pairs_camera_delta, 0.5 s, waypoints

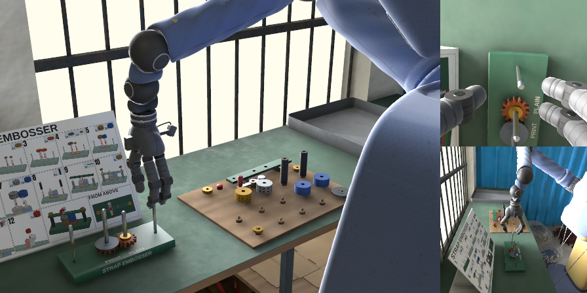R -174 109 1312, 0 92 39, 58 32 -75, 59, tips 0 -42 176, 15 40 178, -15 40 178. Camera 1581, 0 -92 -40

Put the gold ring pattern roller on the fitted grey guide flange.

position x=+158 y=-15 z=+130 rotation rx=+0.1 ry=+0.2 rz=-0.4 grip=+1 thumb thumb_x=+0 thumb_y=+0 thumb_z=+0 index index_x=+0 index_y=+0 index_z=+0
